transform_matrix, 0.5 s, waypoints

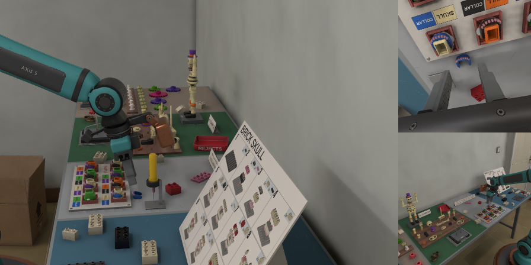R 516 -39 59, 23 1 -97, -5 100 0, 40. Base. Camera 590 -1406 641, 7 94 -32, 100 -7 0
matrix: -0.973 -0.050 0.225 0.516 -0.048 0.999 0.013 -0.039 -0.225 0.002 -0.974 0.059; gripper: 0.040
base: 0.000 0.000 0.000

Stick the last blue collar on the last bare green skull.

matrix: -0.969 -0.041 0.243 0.532 -0.041 0.999 0.004 -0.040 -0.243 -0.006 -0.970 0.015
